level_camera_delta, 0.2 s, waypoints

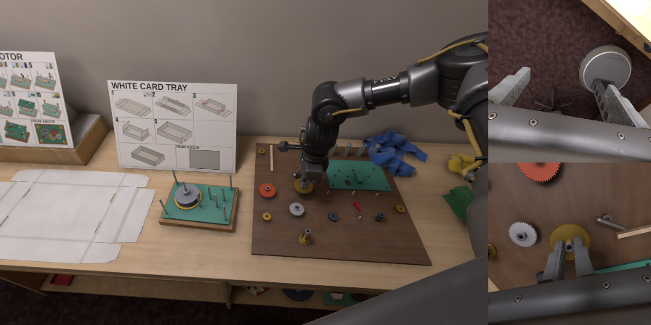R 188 588 440, 0 100 0, 10 0 100, 14. L -510 341 23, 0 100 0, 96 0 29, 110. Base. Head -17 48. Camera 652, 0 75 67, 100 0 0

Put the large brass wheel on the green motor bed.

R500473500500500500486 L500500499 B500500500 E496501
